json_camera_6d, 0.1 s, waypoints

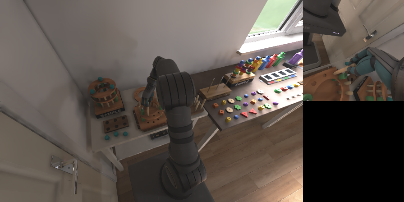R -19 15 671, -2 65 76, -65 57 -51, 4, tips 13 31 104, 20 45 106, 5 48 105. Base. Camera 743, 0 -64 -76
{"arm": {"position": [-0.019, 0.015, 0.671], "rotation": [0.761, 0.501, -0.413, -0.649, 0.567, -0.508], "gripper": 0.004, "thumb": [0.013, 0.031, 0.104], "index": [0.020, 0.045, 0.106], "middle": [0.005, 0.048, 0.105]}, "base": [0.000, 0.000, 0.000]}

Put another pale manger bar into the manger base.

{"arm": {"position": [-0.019, 0.021, 0.677], "rotation": [0.761, 0.497, -0.418, -0.649, 0.567, -0.507], "gripper": 0.000, "thumb": [0.013, 0.040, 0.101], "index": [0.018, 0.040, 0.104], "middle": [0.005, 0.043, 0.102]}, "base": [0.001, 0.000, 0.000]}
